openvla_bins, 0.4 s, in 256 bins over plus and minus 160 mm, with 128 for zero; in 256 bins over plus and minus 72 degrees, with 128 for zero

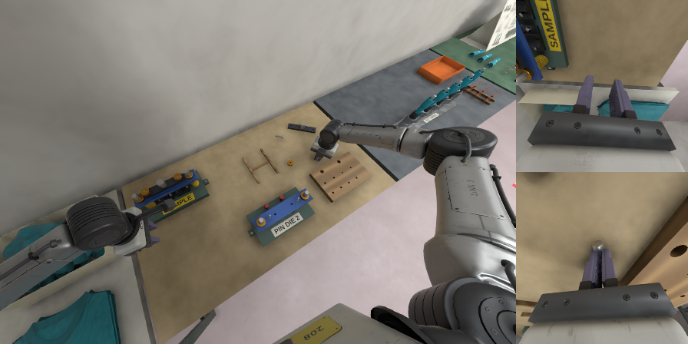R 286 -73 811, 1 46 89, 86 45 -24, 5. L -299 175 476, 0 46 89, 41 81 -42, 28. Base. Head -24 62. Camera 698, 0 -46 -89

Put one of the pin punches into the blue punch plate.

126 125 118 128 126 125 0 135 122 127 129 130 127 77 128 128 128 128 128
